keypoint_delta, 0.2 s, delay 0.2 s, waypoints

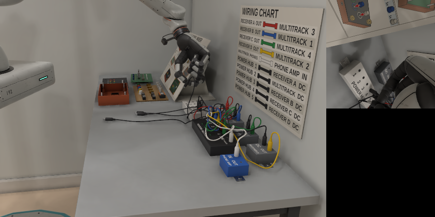R 93 301 1115, -25 69 -68, 91 41 8, 0, tips 25 53 154, 26 79 157, 9 64 89, -14 61 80, -31 60 72. Base. Camera 422, 0 34 94, 100 0 0

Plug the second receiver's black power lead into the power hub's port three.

R481508488572511492584497496t501511494i502490494m500500500r500500500l501500500 B500500500
